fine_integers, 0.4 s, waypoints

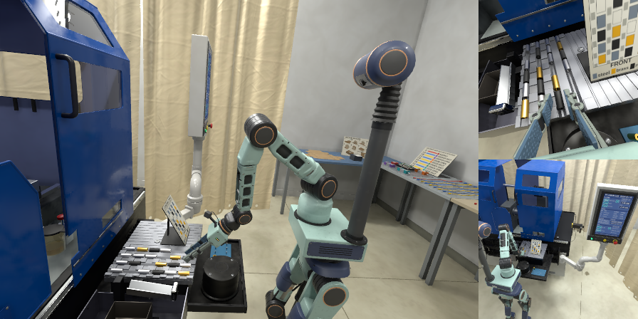R 521 56 870, 71 4 -71, 5 -100 -1, 30. Base. Camera 375 886 1514, -2 -96 -26, -100 0 9
52107,5615,86991,-28773,-722,-11919,2963,0,0,0

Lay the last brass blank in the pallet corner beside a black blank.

51477,4880,89508,-28813,640,-10826,2960,-12,-15,1
